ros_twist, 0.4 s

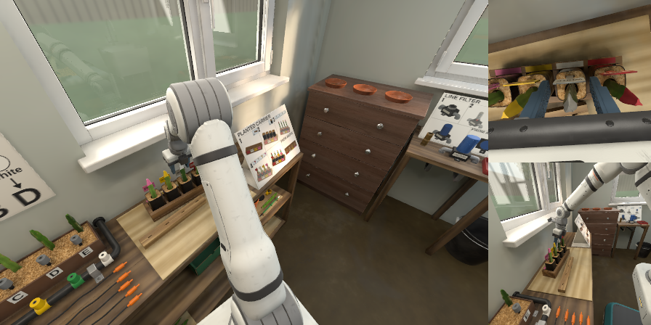R 679 -59 168, 29 3 -96, 9 -100 0, 54. Camera -7 100 730, 63 -45 -64, -59 -81 0

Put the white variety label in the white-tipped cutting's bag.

twist: {linear: {x: -0.151, y: 0.016, z: 0.114}, angular: {x: -0.05, y: -0.03, z: -0.02}}
gripper: {position: 0.075}
